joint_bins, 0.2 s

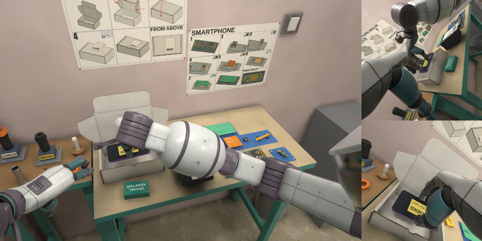R joints 81 3 -60 97 5 -97 61, 759 198 124, 21 0 -98, 98 0 21, 47, tips 20 23 153, 30 88 154, 6 93 154. L joints 10 60 21 127 81 -46 -39, 598 376 151, 51 -7 -86, -53 76 -37, 119, tips 21 14 152, 30 -130 154, 6 -130 154. Torso joints 435. Base. Camera 123 215 712, 75 -25 -61, -31 -95 2

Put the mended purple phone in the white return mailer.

127 127 132 122 135 129 125 70 128 128 128 128 128 128 128 128 128 128 128 128 128 128 128 128 255 128 128 128 128 128 128 128 128 128 128 128 128 128
